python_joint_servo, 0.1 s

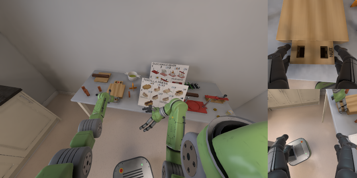R joints 26 -42 57 103 114 -157 90, 361 -150 216, 20 63 -75, 91 -40 -9, 126, tips 18 -74 147, 18 74 147, -18 74 147, -18 -74 147. L joints -7 32 16 28 23 -53 87, 731 85 23, 50 -18 -85, -34 -94 0, 120, tips 18 68 147, 18 -68 147, -18 -69 147, -18 69 147. Torso joints 833. Base. Camera 111 -18 829, 66 -15 -74, -22 -98 0
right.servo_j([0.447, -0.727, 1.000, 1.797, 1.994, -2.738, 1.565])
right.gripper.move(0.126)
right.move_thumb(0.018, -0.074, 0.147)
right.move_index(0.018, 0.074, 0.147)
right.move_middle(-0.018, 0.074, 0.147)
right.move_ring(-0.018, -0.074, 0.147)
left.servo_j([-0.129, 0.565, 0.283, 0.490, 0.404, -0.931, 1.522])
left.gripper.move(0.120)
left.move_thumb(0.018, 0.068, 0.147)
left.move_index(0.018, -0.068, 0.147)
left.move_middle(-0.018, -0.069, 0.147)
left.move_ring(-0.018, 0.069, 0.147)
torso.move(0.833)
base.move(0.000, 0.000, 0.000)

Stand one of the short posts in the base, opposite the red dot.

left.servo_j([-0.129, 0.567, 0.280, 0.489, 0.405, -0.929, 1.521])
left.gripper.move(0.101)
left.move_thumb(0.018, 0.059, 0.147)
left.move_index(0.018, -0.060, 0.147)
left.move_middle(-0.018, -0.062, 0.147)
left.move_ring(-0.018, 0.062, 0.147)
